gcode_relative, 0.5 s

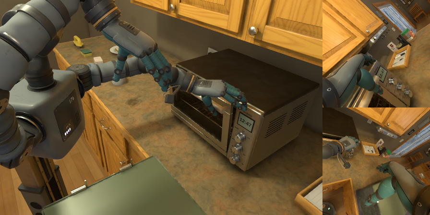R 377 -69 1385, 0 0 -100, 100 0 0, 96, tips 15 -12 123, 21 106 124, 4 106 125, -13 107 122, -28 104 102. L 605 124 1192, 58 8 -81, -80 22 -55, 91, tips 5 -1 125, 21 -106 124, 4 -106 125, -13 -107 122, -28 -104 102. Camera 512 -532 1633, -15 81 -56, 98 19 0

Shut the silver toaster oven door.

T1 G91 G1 X-1.2 Y-1.3 Z0.3 A0.0 B-0.1 C-0.2 S96.0
T2 G91 G1 X18.7 Y17.2 Z7.4 A0.6 B1.4 C-0.8 S96.0
T2 M100 (thumb) 9.3 12.2 -1.6
